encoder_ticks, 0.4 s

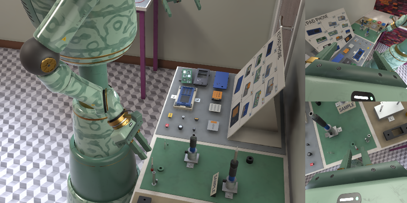R joints -51 6 -11 94 -52 -48 -59, 49 -308 77, 40 -45 -79, -75 -67 0, 28. L joints 27 23 -26 67 129 -102 111, 428 120 306, -14 -90 -41, -97 21 -13, 110. Torso joints 659. Base. Camera -324 -1105 952, 36 71 -61, 89 -45 0
1467,2114,1924,3121,1459,1506,1379,28,2354,2313,1756,2815,3513,885,3307,110,659,0,0,2048

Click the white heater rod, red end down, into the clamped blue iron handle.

1474,2116,1923,3113,1464,1509,1377,28,2354,2313,1756,2815,3512,885,3307,110,659,0,0,2048
